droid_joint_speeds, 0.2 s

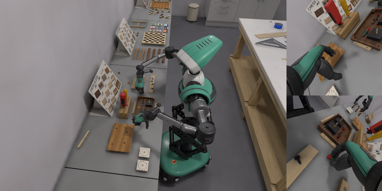R joints 74 62 -81 104 110 -63 -64, 430 -170 886, 1 -2 -100, -10 99 -2, 9, tips 15 33 124, 24 57 125, 7 56 125, -10 43 56, -22 42 51. L joints 61 103 -58 135 86 -47 13, 391 296 993, 0 0 -100, -91 42 0, 75, tips 15 -1 124, 24 -92 126, 6 -92 125, -10 -41 66, -21 -39 60. Torso joints 268. Base. Camera 305 1241 2155, 6 -73 -68, -100 -8 1

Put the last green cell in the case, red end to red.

[0.00, 0.00, 0.00, 0.00, 0.00, 0.00, 0.00, 1.00, -0.003, -0.015, 0.007, 0.001, 0.008, 0.004, -0.001, 0.006, 0.004, 0.000, 0.000, 0.000, 0.000, 0.000, 0.000, -0.01, -0.08, 0.03, 0.04, -0.12, -0.05, 0.14, 0.24, 0.000, -0.015, 0.000, 0.000, 0.011, 0.001, 0.000, 0.014, 0.000, 0.000, 0.000, 0.000, 0.000, 0.000, 0.000, 0.000, 0.000, 0.000, 0.00]
